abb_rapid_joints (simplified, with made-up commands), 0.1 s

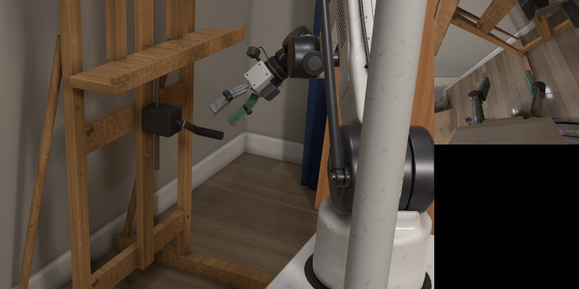R joints 58 43 139 46 89 -41, 545 -484 724, 62 37 -69, -10 -83 -54, 79. Torso joints 106. Camera -208 948 1284, 44 -82 -37, -87 -48 3
MoveAbsJ [58.0,43.3,138.5,46.3,89.3,-40.9], v10, fine, tool0;
g_MoveTo 79.0;
Set_torso [105.6];

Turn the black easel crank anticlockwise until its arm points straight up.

MoveAbsJ [61.2,53.3,139.5,54.3,90.2,-40.2], v400, fine, tool0;
g_MoveTo 74.9;
